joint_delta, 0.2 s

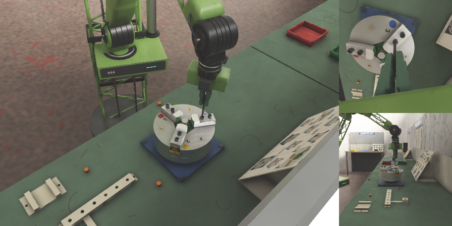R joints -14 25 97 0 57 -131, 787 179 198, 0 0 -100, 57 82 0, 5. Torso joints 567. Base. Camera 1393 -103 838, -67 19 -72, 25 97 2

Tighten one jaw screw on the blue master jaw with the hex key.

R500502505500493474495 B500500500
